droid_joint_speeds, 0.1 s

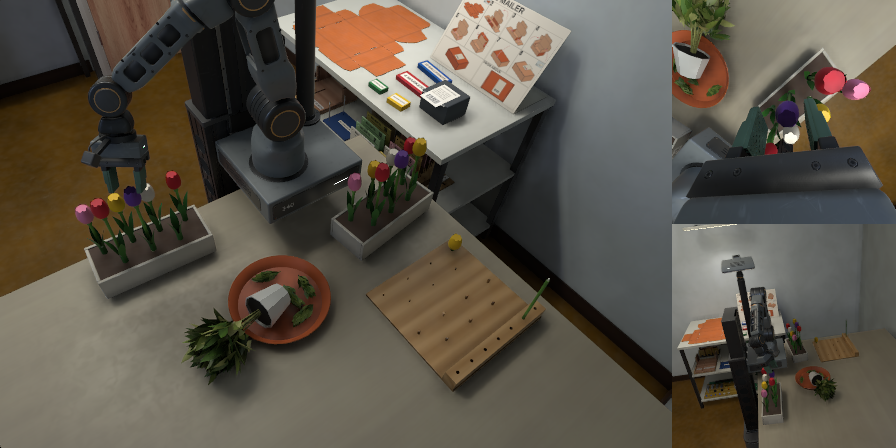R joints 97 2 123 27 47 -80, 74 -381 302, 31 -21 -93, -57 -82 0, 47. Torso joints 516. Base. Camera 895 -476 1058, -49 41 -77, 59 81 5

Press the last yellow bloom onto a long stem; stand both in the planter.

[-0.30, -0.29, 0.17, -0.02, 0.12, 0.03, 0.50, 0.000, 0.000, 0.000, 0.00]
